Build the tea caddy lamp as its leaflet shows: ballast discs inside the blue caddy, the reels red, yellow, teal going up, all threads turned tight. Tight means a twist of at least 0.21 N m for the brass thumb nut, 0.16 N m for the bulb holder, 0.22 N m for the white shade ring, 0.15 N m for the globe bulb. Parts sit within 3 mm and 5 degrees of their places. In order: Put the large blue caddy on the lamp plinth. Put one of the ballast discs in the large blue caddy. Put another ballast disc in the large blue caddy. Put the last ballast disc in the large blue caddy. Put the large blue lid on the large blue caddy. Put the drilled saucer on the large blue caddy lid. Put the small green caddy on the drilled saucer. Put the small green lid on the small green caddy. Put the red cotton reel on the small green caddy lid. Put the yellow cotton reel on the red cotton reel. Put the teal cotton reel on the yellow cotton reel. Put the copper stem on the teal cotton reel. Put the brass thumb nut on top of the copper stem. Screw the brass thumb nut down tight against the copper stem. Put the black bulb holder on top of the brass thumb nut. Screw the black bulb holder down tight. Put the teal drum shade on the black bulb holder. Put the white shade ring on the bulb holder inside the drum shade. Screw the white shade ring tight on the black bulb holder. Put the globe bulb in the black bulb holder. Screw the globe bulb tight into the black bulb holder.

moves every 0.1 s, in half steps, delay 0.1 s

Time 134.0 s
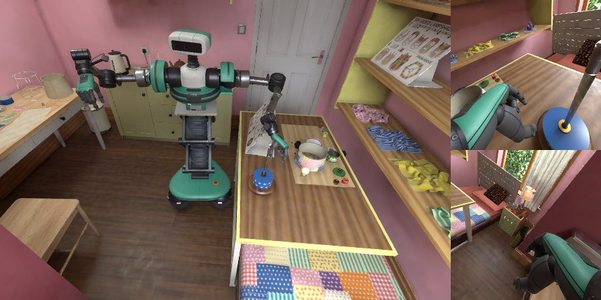C540 R354626476517599502512500401039t515510625i515583626m506544574r490540566l479539559e326630564 L575690462484591462408500539029t515484624i515423625m506457574r490460566l479461559e583631571

L538440499502460499500
L528452496503468501500
L520464496500476500500
L512478498500484500500
L506488499
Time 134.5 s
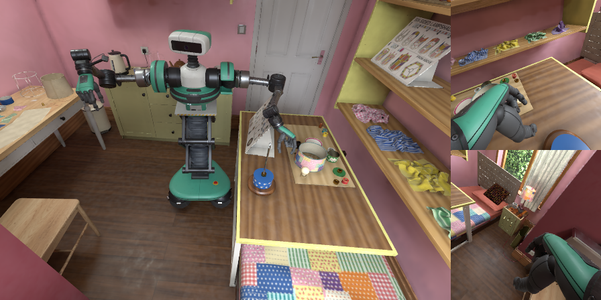C540 R354626476517599502512500401039t515510625i515583626m506544574r490540566l479539559e326630564 L583677462496591459401500511029t515484624i515423625m506457574r490460566l479461559e582630568

hold
L500500500
hold
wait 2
Lt500501500i500497500m500500501
Lt500513501i501483498m499496513r499499504l500500501
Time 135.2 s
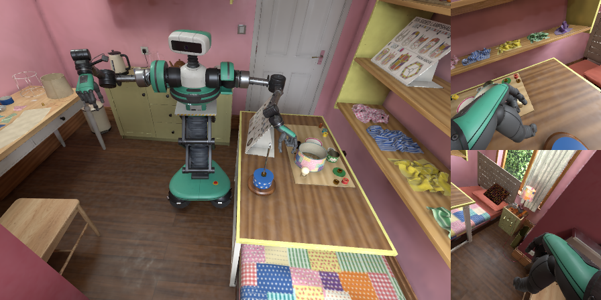C540 R354626476517599502512500401039t515510625i515583626m506544574r490540566l479539559e326630564 L584676462496591459400500509029t515484624i515423625m506457574r490460566l479461559e582631567

Lt500532497i503465492m498476534r498493526l501502513
Lt500545487i505456485m498435538r496458547l497481540
Lt501537484i505468486m499421520r497420536l492439540
Li504484491m500441501r499419512l489418513
Lt500509491i502492494m500473493l493433485
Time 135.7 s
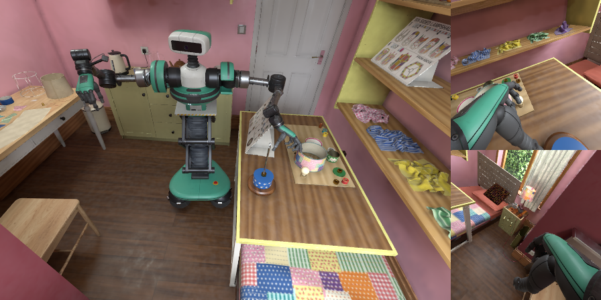C540 R354626476517599502512500401039t515510625i515583626m506544574r490540566l479539559e326630564 L584676462496591459400500509096t515527616i519379613m504400617r488422614l476443600e582631567

Lt499504495m500489495r501482492l498468479
Lt499503497r500494496l500490489
L506490506t500496504i500504504m500503504r500504504l503503503
L520476519502502499500i500504504m500504504r500504504l502505505
L537460534506504499500t500496504i500505504m500505504r500505504
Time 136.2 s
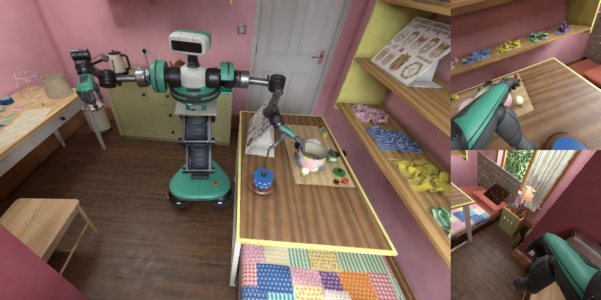C540 R354626476517599502512500401039t515510625i515583626m506544574r490540566l479539559e326630564 L584676462496591459400500509096t515535607i521371608m504371609r487371606l470378587e582630567

L550448550508506498500t500496503i500504503m500504503r500503502
L561442565509506500500l500498498
L569444576509508500500t500499500i500501500m499500500
L574452585511508499500t500497501i500503501m500501500e495488583
L577466590511510499500t500500501i500499500m500499500e489490584
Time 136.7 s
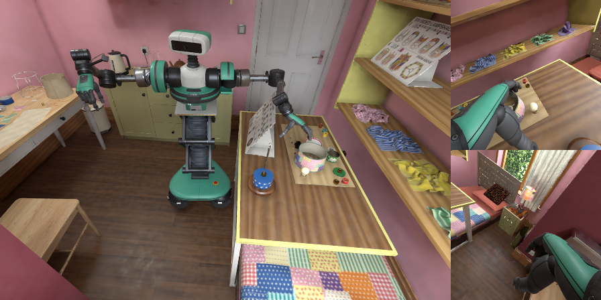C540 R354626476517599502512500401039t515510625i515583626m506544574r490540566l479539559e326630564 L597664475495594465401500514096t515529612i521378613m504377615r488377611l472382592e583626582

L577482595511508499500t500499501i500501501m500501501
L578498596512506498500t500497502i500502501m500502501
L574512594510506497500t500494503i500505502m500503501
L572530593510504497500t500494503m500503501
L569544592508502498500t500503499i500498500m500499500
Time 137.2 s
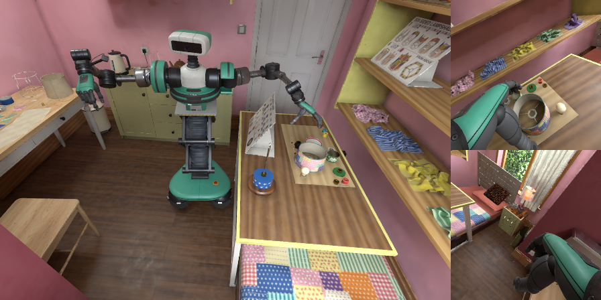C540 R354626476517599502512500401039t515510625i515583626m506544574r490540566l479539559e326630564 L616661499495597474402500521096t515526615i521381614m504379615r488377611l472382591e578623602

L567554589508498498500i500496499e479498546
L566564582508496498500t500505497e482500537
L565570576508494498500e487500526
L565578572508490498500e493502513
L564580567508486498500
